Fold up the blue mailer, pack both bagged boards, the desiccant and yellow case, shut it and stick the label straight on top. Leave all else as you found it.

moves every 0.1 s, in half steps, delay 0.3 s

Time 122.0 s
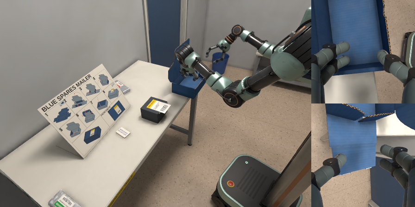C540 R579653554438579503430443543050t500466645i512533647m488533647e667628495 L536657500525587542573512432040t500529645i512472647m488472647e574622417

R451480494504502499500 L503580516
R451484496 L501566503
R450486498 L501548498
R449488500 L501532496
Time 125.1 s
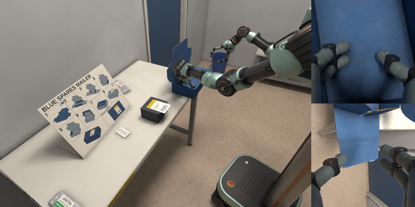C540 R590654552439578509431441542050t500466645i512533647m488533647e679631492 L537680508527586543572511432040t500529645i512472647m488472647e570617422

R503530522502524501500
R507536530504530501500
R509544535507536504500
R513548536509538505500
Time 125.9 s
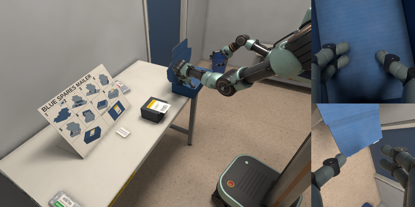C540 R593669564445574538455435562050t500466645i512533647m488533647e679634485 L537680508527586543572511432040t500529646i512472647m488472647e570617422

R520542511523528514500
R516538501524522517500
R513526494524512517500
R510518489526502515500
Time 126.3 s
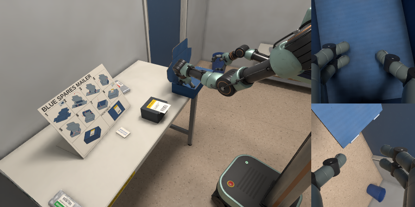C540 R598679570451562561478423560050t500466645i512533647m488533647e681637476 L537680508527586543572511432040t500529646i512472647m488472647e570617422

R505510485527494513500
R502504482528486512500 Lt500503500
R501500479527482507500
R499500477526478505500
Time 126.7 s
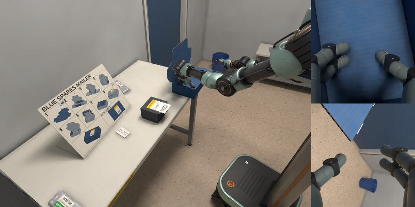C540 R600683568448545572489412547050t500466645i512533647m488533647e683638469 L537680508527586543572511432040t500529646i512472647m488472647e570617422

R498498474524476504500 Lt500503501
R500498470520476505500
R498500470516478503500
R498504470512480502500 Lt500503502
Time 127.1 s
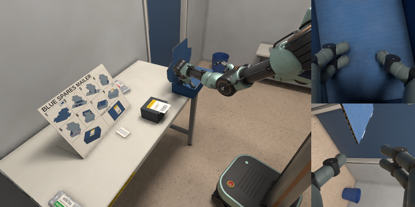C540 R600683563435528571488404527050t500466645i512533647m488533647e688638467 L537680508527586543572511432040t500529645i512472647m488472647e570617422

R500504475510482501500
R500504481506486500500
R499500489504492499500 Lt500503502
R498500493
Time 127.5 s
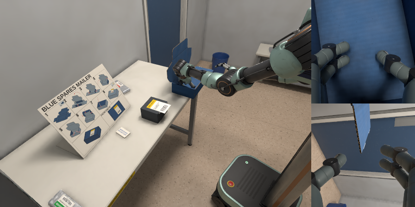C540 R599683556423518561487402513050t500466645i512533647m488533647e691638466 L537680508527586543572511432040t500529645i512472647m488472647e570617422

hold
hold
hold
R489502509t500505500i500494500m500495500
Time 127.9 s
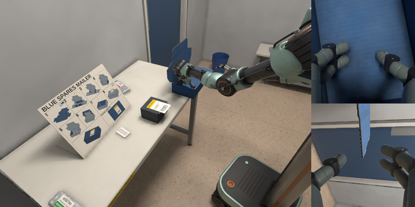C540 R599683554421517559486402510050t500466645i512533647m488533647e692638466 L537680508527586543572511432040t500529646i512472647m488472647e570617422

R475504517 Lt500503501
R468506521t500505500i500494500m500495500
R470506521t500505500i500494500m500495500
R470506519497498501500t500505500i500494500m500495500
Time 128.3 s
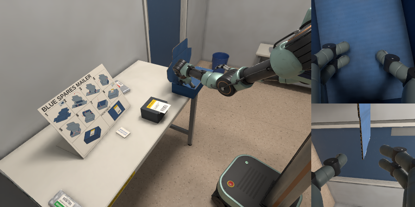C540 R595684557421517559486401510042t500470645i512529647m488529647e689638468 L537680508527586543572511432040t500529646i512472647m488472647e569617422

R473506518t500505500i500494500m500495500
R483502511500500500500t500505500i500494500m500495500
Rt500505500i500494500m500495500
R500500500t500505500i500494500m500495500
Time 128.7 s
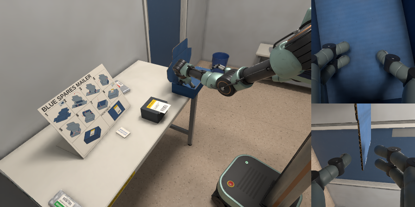C540 R590685561420517558487401511031t500475645i512523647m488524647e681637474 L537680508527586543572511432040t500529646i512472647m488472647e570617422

Rt500505500i500494500m500495500
Rt500505500i500494500m500495500
Rt500505500i500494500m500495500
Rt500505500i500494499m500495500
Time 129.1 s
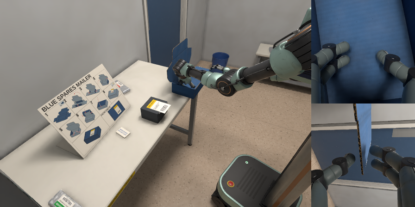C540 R589685561421517558487401511017t500482645i512515647m488517647e681637474 L537680508527586543572511432040t500529646i512472647m488472647e570617422

Rt500505500i500494499m500495500
Rt500505500i500494500m500495500
Rt500505500i500495500m500494500
Rt500503500i500501500m500494500
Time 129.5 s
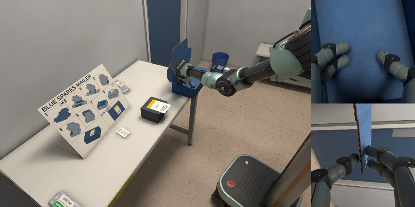C540 R589685561421517558487401511005t500488645i512508647m488512647e681637474 L537680508527586543572511432040t500529646i512472647m488472647e570617422

Rt500501500i500497499m500499500
Rt500510495i500490495m500494496 Lt500503501
Rt500519490i500482492m500487493
R498496499503500499500t500524486i500478489m500482491
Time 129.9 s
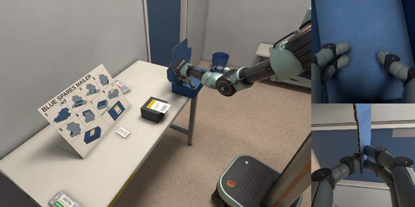C540 R589685561421517558487401511000t500491645i512507647m488507646e681637474 L537680508527586543572511432040t500529646i512472647m488472647e570617422

R499482496513496492500i500479489m500484491
R496466492525492483500m500484492
R495458490529490478500i500480490
R495456490529488478500
R494456487530488481500
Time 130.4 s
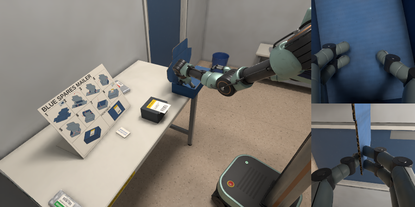C540 R589682561420517558480402500000t500491645i512506646m488506645e682637473 L537680508527586542572511432040t500529645i512472647m488472647e570617422

R492460485530488481500 Lt500502501
R491464484530484481500
R489468482531482483500
R488470479529482484500
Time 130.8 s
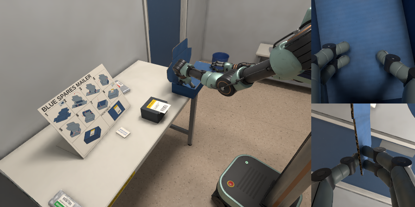C540 R588671559418517554464410474000t500491645i512505647m488506645e686638471 L537680508527586542572511431040t500529645i512472647m488472647e570617422

R488470479529482482500
R488472479529482482500
R486472478529482484500
R487474477530482485500t500524486i500482490m500486494
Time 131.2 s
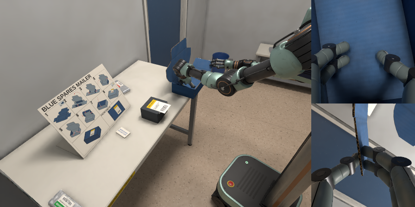C540 R586666556414516548459422453000t500491645i512504647m488505645e688638470 L537680508527586542572511431040t500529645i512472647m488472647e570617422

R485478476530480487500
R484482473529478489500
R484484473529478489500
R482484473529478489500
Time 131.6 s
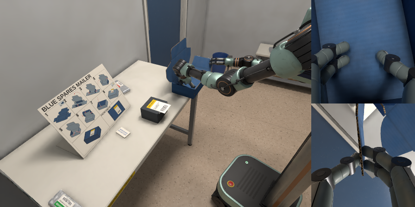C540 R583660551410516541459440431000t500491645i512505647m488506645e689638470 L537680508527586543572511432040t500529645i512472647m488472647e570617422

R482486471529478489500
R482486471529478491500
R482488473529478491500i500481489m500484492
R484492473530478493500
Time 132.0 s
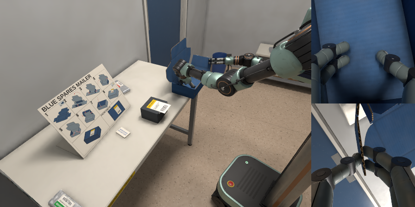C540 R580656545406515530467462414000t500492645i512505647m488506646e689638470 L537680508527586543572511432040t500529645i512472647m488472647e570617422

R484496473531478496500
R483498475531478496500
R485500476531478496500
R485500476531478496500
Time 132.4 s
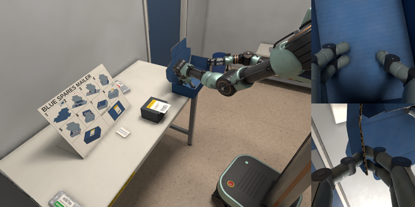C540 R575653539402514517481487403000t500492644i512506647m488507646e687638471 L537680508527586543572511432040t500529645i512472647m488472647e570617422

R488502479529480495500
R501508503520498496500t500521488i500478488m500482491
R516516527512516496500
R524528536515520494500
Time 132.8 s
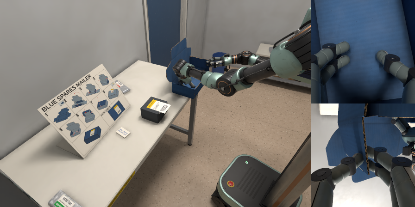C540 R573653534401514507495508400000t500493644i512506647m488507647e685637473 L537680508527586543572511432040t500529645i512472647m488472647e570617422

R523536533521518494500
R515540524530512493500
R508538513535504491500
R503532505535498491500
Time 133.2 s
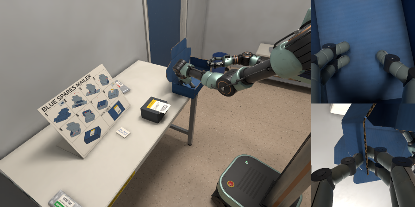C540 R577658542404516522482524405000t500493644i512506647m488507647e687638472 L537680508527586543572511432039t500529645i512472647m488472647e570617422

R500528500537494491500
R499526497537492491500
R499522497532494494500
R501508503509500499500
